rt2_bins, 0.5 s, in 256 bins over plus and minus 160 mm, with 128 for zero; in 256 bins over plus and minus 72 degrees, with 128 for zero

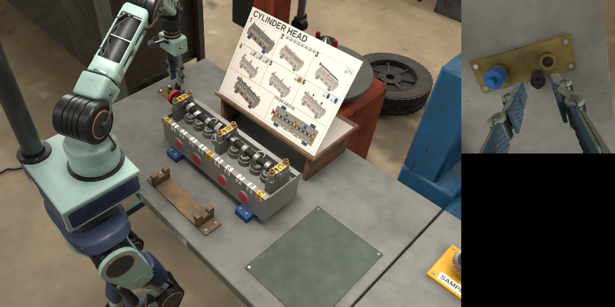R 544 367 86, 0 0 -100, -3 100 0, 37. Base. Camera -248 -859 1120, 46 53 -71, 75 -66 0

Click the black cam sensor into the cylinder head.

0 128 127 106 128 128 128 187 128 128 128
